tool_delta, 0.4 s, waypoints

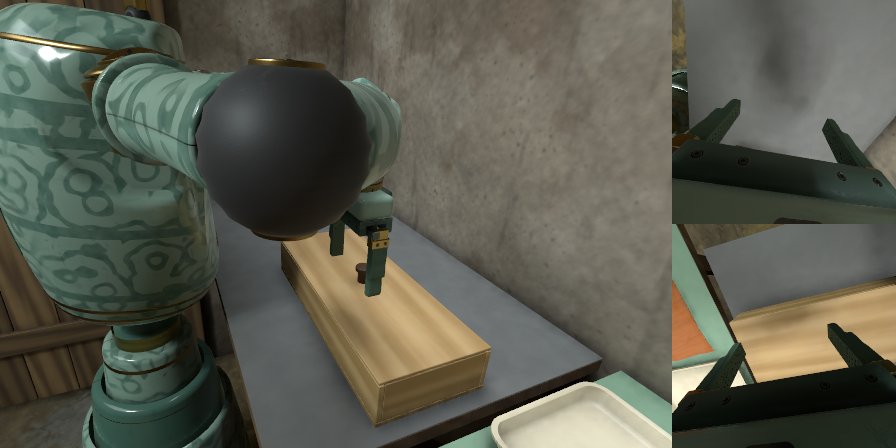R 34 271 489, -1 100 0, -39 0 92, 110. L -136 276 1074, 1 100 0, 88 -1 48, 110. Base. Camera 1263, 1 39 92, 100 -3 0

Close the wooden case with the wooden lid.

R496469478500499500500 L500500500500500500501 B500500500
